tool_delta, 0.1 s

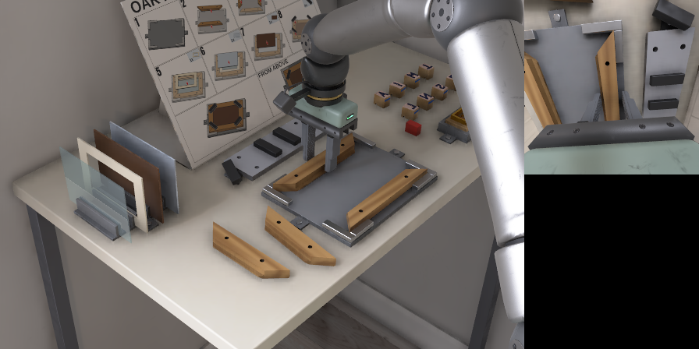R 100 787 1106, 0 100 -1, -73 1 68, 38. Camera 1665, 0 60 80, 100 0 0

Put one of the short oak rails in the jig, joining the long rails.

R504497480500500505500
